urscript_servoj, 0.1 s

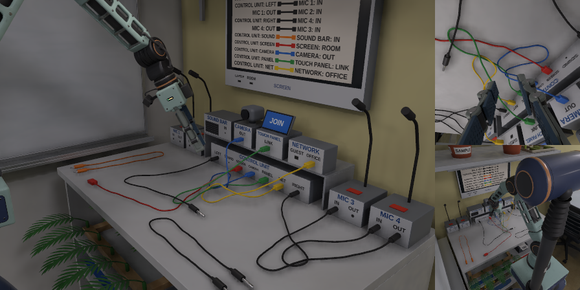R joints -16 30 -13 105 -24 29 67, 604 -29 971, 34 -28 -90, 66 75 2, 36. Torso joints 370. Base. Camera -6 -883 1309, 59 74 -32, 78 -62 0
servoj([-0.2873, 0.5236, -0.2346, 1.8305, -0.4218, 0.5061, 1.1716])
rq_move(188)
set_torso([0.370])
set_base([0.000, 0.000, 0.0000])

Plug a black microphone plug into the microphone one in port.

servoj([-0.3750, 0.5646, -0.3321, 1.8286, -0.4141, 0.5781, 1.3693])
